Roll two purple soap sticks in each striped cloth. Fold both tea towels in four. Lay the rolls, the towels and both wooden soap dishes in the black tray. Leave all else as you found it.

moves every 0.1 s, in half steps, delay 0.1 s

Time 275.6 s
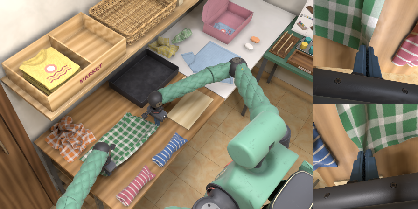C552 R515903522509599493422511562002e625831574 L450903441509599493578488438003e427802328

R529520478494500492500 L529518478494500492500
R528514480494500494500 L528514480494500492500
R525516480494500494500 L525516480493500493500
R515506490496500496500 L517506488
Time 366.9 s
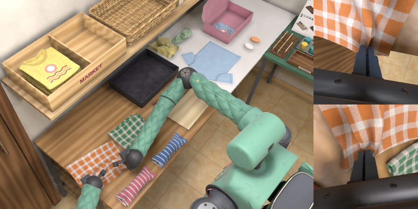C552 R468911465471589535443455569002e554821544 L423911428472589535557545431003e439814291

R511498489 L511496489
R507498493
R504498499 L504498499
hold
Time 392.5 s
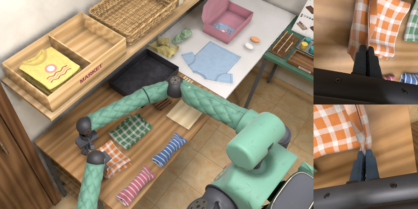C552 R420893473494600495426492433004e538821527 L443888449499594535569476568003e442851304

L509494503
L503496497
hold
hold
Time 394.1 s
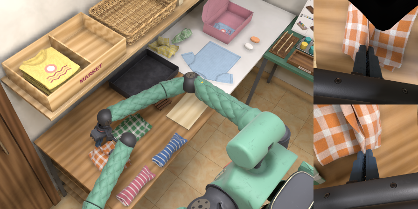C552 R431901483474593476431464437004e560834546 L455899461461592499569530566003e436861342

R524518518490500513500 L527520521486500514500e488474569
R524516518490500513500 L526520519487500513500e488472564
R524518518489500511500 L526522519489500511500e491470567
R523516517489500511500 L526522519489500511500e492470568
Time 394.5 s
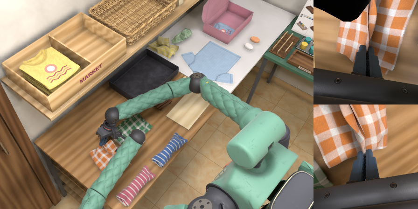C552 R436905487466589469435454440004e570840551 L460904466451587490565544562003e434856356

R523518517489500511500 L526522519489500511500e495470571
R524518518490500510500 L524520521489500511500e498470574
R520516517492500511500 L521518518489500511500e499470569
R513510510 L514512508493500507500e501480545
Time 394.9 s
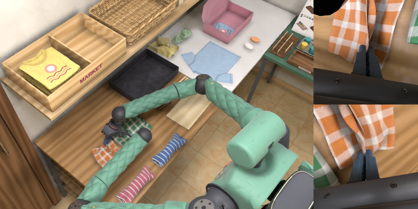C552 R440909491460584463438445443004e579847555 L465909470444581484561554558003e433849370

L509502503497500503500e503496523
hold
hold
hold
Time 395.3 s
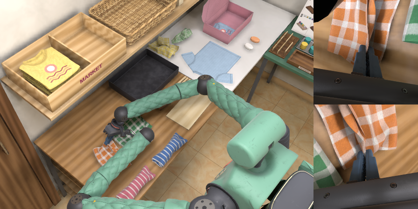C552 R441910492458582462440443444004e582849556 L466910471442580482560556557003e433847375

hold
R504500504497500500500 L501502501e500496508
R507500504497502500510 L501508501501500501510e499488513
R507500504499502501508 L500504500500498503507e496478516
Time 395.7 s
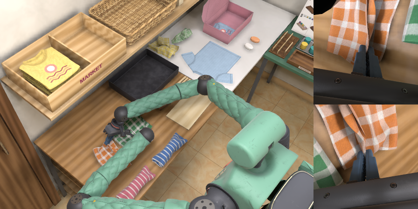C552 R441911492458582461439443445004e582849556 L466911471442580482560556557003e432846375

R503494500499500501518 L499498496499498501516e494478509
R500494497 L497492494e494476506
R499492496500500500529 L496492493500500500519e493476502
R500490494 L496490493e493472504
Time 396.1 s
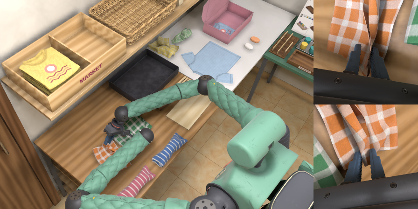C552 R441910492458582461439442445027e583850556 L465911470442579481559557558028e431841376

R501488496 L497490494e493470507
R506486503 L509488503501500499500e497474517
R513484510501500499500 L520484511503500497500e499474524
R520480517503500497500 L530482518501500496500e502470538
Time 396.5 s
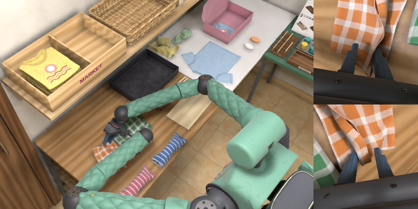C552 R441908493458582461439443445033e583849556 L465909470442580482559556558029e430835378

R523476520504500496500 L533478521504500496500e502456544
R524472524506502491500 L524476515507500493500e496454521
R523466525508504489500 L513470507513500487500e493466490
R522458524508506486500 L504462501515500481500e488480461
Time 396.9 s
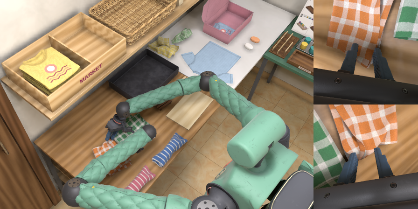C552 R445904497461585464436447444033e585845559 L470905473445582485561551560029e429826383

R520450525510508484500 L500456497517500480500e487488445
R519442529511508483500 L493448493518500479500e488484438
R517442528511506483500 L489448492518500481500
R513460518506504489500 L491462494511500489500
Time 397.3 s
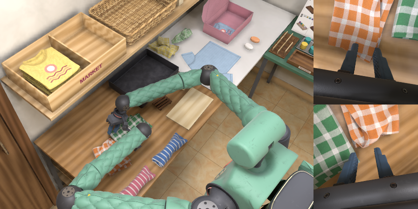C552 R449894503469591472428458444033e585835562 L469896473458590496567535565029e427822373

hold
hold
hold
hold
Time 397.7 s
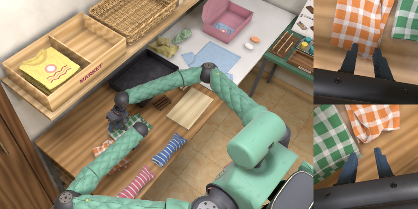C552 R450891505472592474426462445033e584831562 L468893473461592499569530566029e426820367

hold
R503496497
R503496497e490496496 L504498496
Re489500494
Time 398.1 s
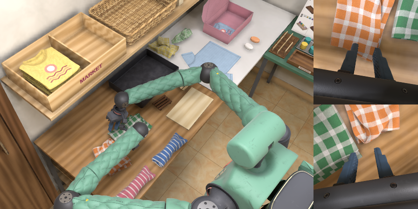C552 R450891504472592474426462444033e584831562 L468893472461592499569530566029e426820367

hold
R501498499
hold
R523494505501506496500 L504494493501494496505
R557488516504516490500 L505488480504482490500
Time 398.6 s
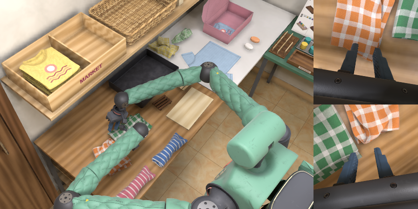C552 R450891504472592474426462444033e584829562 L468894472461592499569530566029e426820367

R585484524507524487509 L508486469507472487510
R594484527508528486500 L509486467507468484500
R594488524507528484500e550474523 L509488467507468484504
R589490523507528484500 L508488469507466484500
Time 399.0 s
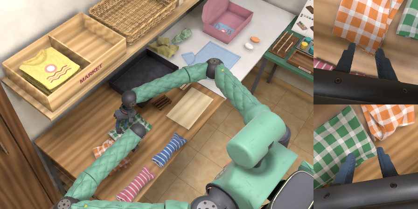C552 R464889508476595482416470455042e593826567 L469892467469595497559522578039e426822360

R585492519505528483508 L508492469507468484505
R582492516505528483500 L510492470507468484500
R581494512507528482500 L511494469505468483505e501508459
R578494506508526483500 L512494470505468483500
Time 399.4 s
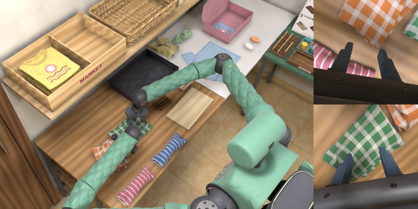C552 R481888512484598490406481472050e604820571 L471890460481598496541512590048e426825350

R572496501507526484508 L514494472507468484504
R568496496507528484500 L515496473507468484500
R561498489507528484500 L515496473507468484500
R554498482505528486500e501494501 L515496473507468487500
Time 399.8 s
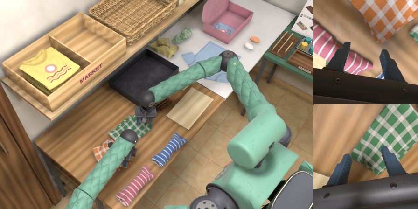C552 R496887513493600497401493490058e610818573 L473890455493600497520504598057e426826341

R549500475504526490506e500500500 L515498473506466491507
R545498474501526496500e507502501 L514500474501466496500
R545502471499526499500 L514502474499464499500
R546504473499526499500 L514502474500462500500
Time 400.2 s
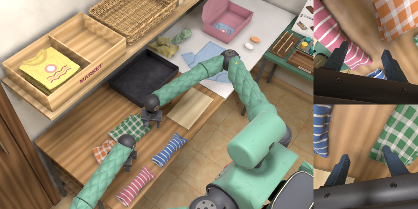C552 R505887508500600501400500509064e612816574 L476890449500600500497500600064e428828333

R545508471500524500506 L517504474500464500505
R543510470500526500500 L515506473500464500500
R542510468500526500500 L515508473500464500500e504506484
R541512470500526500500 L517508474500464500500e504504487
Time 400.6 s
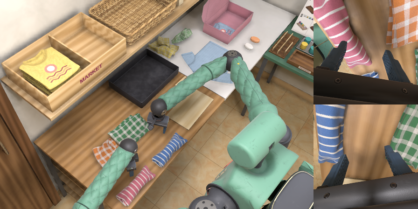C552 R514889502500600500404500527070e616819574 L478891444500600500471500596069e429830328

R541514470500526500505 L517510474500464500505
R541516470499526499500 L517512474499464501500
R541518470499524499500 L518514476499464501500
R539520468500524500500 L520514477500464500500
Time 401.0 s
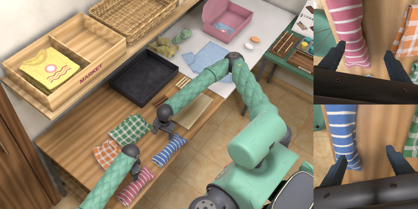C552 R522892496500600500411500545075e619822575 L481894438500600500447500585074e430831324

R541522467500526500505e507522498 L520516477500464500506
R541522467500526500500e507522498 L521516476500464500500
R532516473500520500500e504518499 L517512480500470500500
R520508486500510500500 L510506490
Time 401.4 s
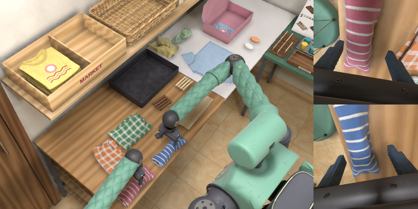C552 R530897490500600500420500560080e621826574 L485897434500600500427500569080e431833320

R507500496
hold
hold
hold
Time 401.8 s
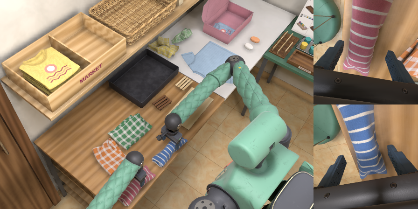C552 R532898488500600500423500563080e621827574 L485898432500600500423500563080e432834319

hold
R503498503
hold
hold
hold
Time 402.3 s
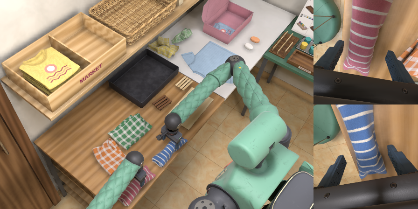C552 R532898488500600500423500563080e622827574 L485898432500600500423500564080e432834319

R503528497 L504526499
R504558496 L507554496
R504566496 L507564496e504526507
R504556499 L506556497
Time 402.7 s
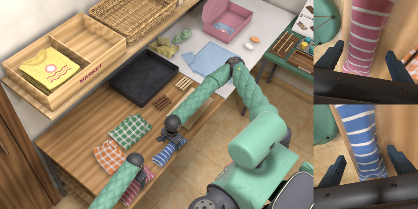C552 R532904488501600500423500563080e622831574 L486904432500600500423500564080e432837319

R503544500 L504544499
R503534500 L504534499
R501516499500502503500 L503518500
hold
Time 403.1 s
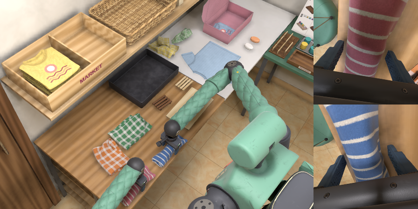C552 R532914488501600500423500563080e622836573 L486914432500600500423500564080e433841319

hold
hold
R503498500500500500496 L501496499500500500496
hold
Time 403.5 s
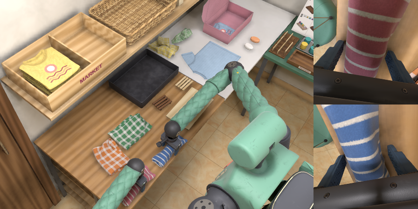C552 R532915488500600500423500564080e622837572 L486915432500600500423500564080e433841319

R503498500500500500496
L503498500499500501496
R503498500500500500496
L503498500500500500496
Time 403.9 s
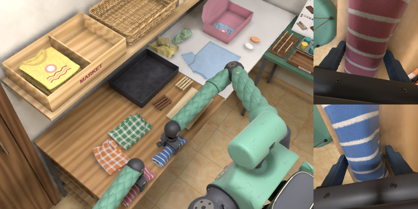C552 R532915488500600500423500564067e622837572 L486915432500600500423500564072e433841319

R503496500500500500496
L503496500500500500496
R503498500500500500496
L503498500500500500496
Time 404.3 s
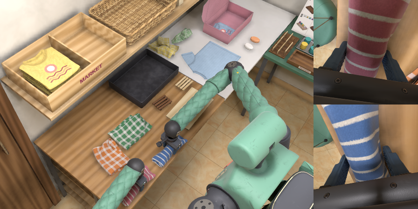C552 R532915488500600500423500564059e622837572 L486915432500600500423500564064e433841319

R503498500500500500496 L503498500
L503498500501500501496
R501498499500500500496
L503498500500500500496
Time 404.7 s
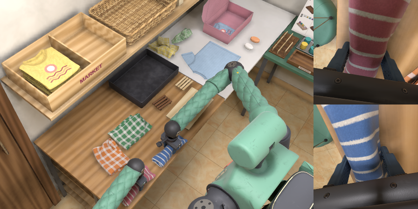C552 R532915488500600500423500564051e622837572 L486915432500600500423500564056e433841319

R503498500500500500496
Re496492501 L503496500500500500496
R503498500499500501496
L501496499499500501496
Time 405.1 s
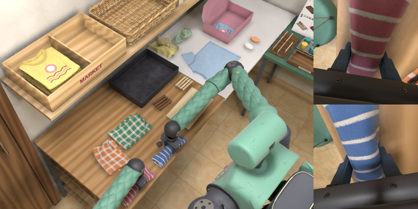C552 R532915488500600500423500564045e622836572 L486915432500600500423500564048e433841319

R503498500500498500496
L501498501500500500496
R500498500
L503498500
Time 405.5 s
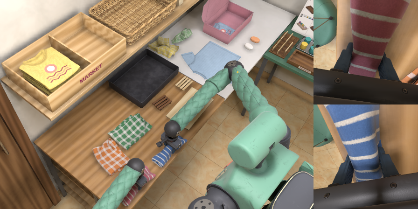C552 R532915488500600500423500563044e622836573 L486915432500600500423500564043e433841319

R500498500500502500496
R503498500 L503498500500500500496
hold
hold
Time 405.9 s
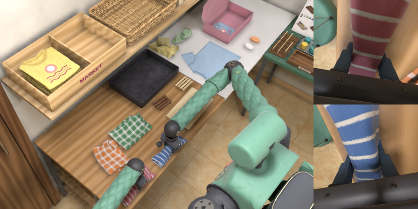C552 R532915488500600500423500564043e621836573 L486915432500600500423500564043e433841319

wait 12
R501486501 L503486500
R501474501 L501474499
R501466501 L500466500501502501500
R503464500501502501500 L500462500
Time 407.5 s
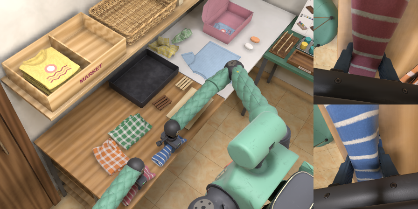C552 R532913488500600500423500564043e622835573 L486913432500600500423500564043e433840319

R501460501501504501500 L501458501500506500500
R499460504499508501500 L501458504499510501500e490480510
R497458511499516501500 L497458509499518501500e490480516
R497458517500524500500 L493458513500522500500e492478517
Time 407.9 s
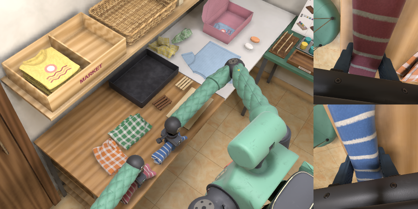C552 R532906488500600500425500566043e622832574 L486906432500600500426500567043e432837319

R495456526500528500500 L489456520500526500500
R493454533500528500500 L486454526500528500500
R493452541500528500500 L483452531500528500500
R492450548500528500500 L479450536500528500500
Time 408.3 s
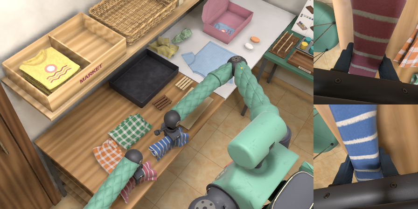C552 R530897493500600500438500579043e625828575 L483898436500600500438500579043e430832322

R491450555500528500500 L476448541500528500500
R489448560500528500500 L472446546500528500500
R488448564500526500500e523470505 L472446548500526500500e488476547
R487446565501526501500 L471446550501524501500e488474544
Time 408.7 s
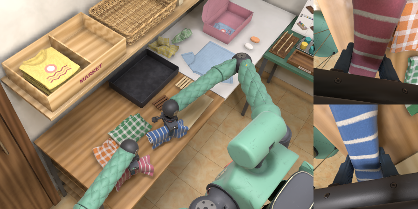C552 R528888504500600500455500589043e631823576 L478888444500600500455500589043e428828328

R492464543501516501500 L482462533501516501500
R500482517
L500496500
R503496497500500500500
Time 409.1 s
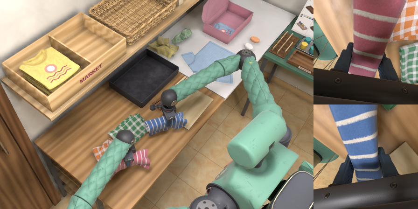C552 R526881513499600500466500594043e634818577 L474881451500600500466500594043e427824333

hold
hold
R501496499
hold
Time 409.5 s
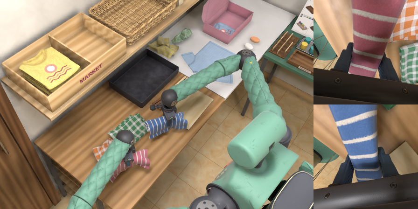C552 R526881513499600500466500594043e635818577 L474881451500600501466499594043e427824333

B501499500
R501496499 B501498500
B502497500
B503495500
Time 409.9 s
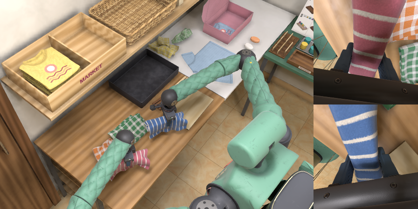C552 R526881513499600500466500594043e635818577 L474881451500600501466499594043e427824334

B504494500
B504493500
B505492500
B506491500
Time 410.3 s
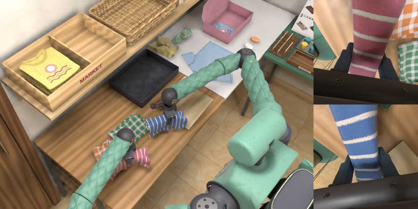C552 R526881516500600500466500594043e635818580 L474881454500600501466499594043e428824336

B506491500
B505491500
B506491500
B506491500
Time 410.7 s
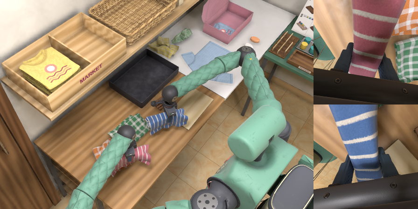C552 R527881520500600500466500594043e636818584 L475881458500600501466499594043e428824341

B505491500
B505492500
B504493500
B503494500
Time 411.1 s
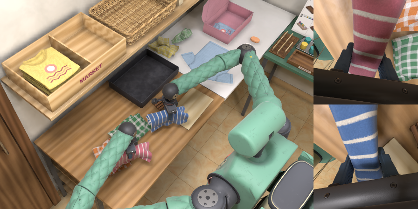C552 R528881524499600500466500594043e637818588 L476881462500600501466499594043e429824345

B503496500
B502497500
hold
R501496499
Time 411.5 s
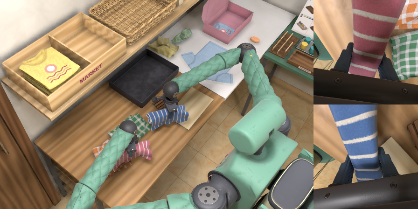C552 R528881527499600500466500594043e637818590 L476881464500600501466499594043e429824347

B501499500
B502497500
B503496500
B504495500
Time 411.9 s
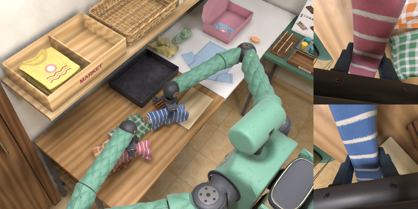C552 R528881527499600500466500594043e637818591 L476881465500600501466499594043e430824348

B504493500
B505492500
B505492500
B505491500
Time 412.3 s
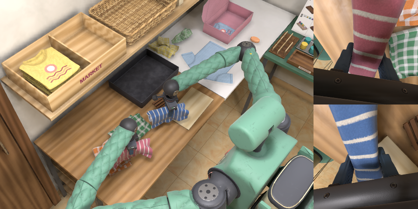C552 R529881530500600500466500594043e638818594 L477881468500600501466499594043e430825351

B506491500
B506491500
B506491500
B505491500
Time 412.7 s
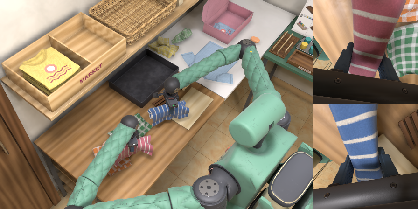C552 R530881535499600500466500594043e638818598 L478881472500600501466499594043e431824355

B505492500
B504493500
B504494500
B503495500
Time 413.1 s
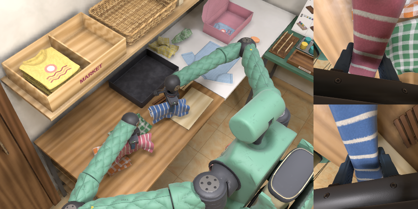C552 R531881538499600500466500594043e639818602 L478881476500600501466499594043e432824359

B502496500
hold
hold
B501499500
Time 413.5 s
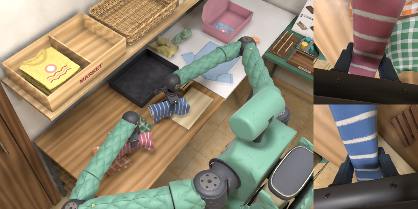C552 R531881540499600500466500594043e640818604 L479881478500600500466500594043e432824360

B502497500
B503496500
B503495500
B504494500
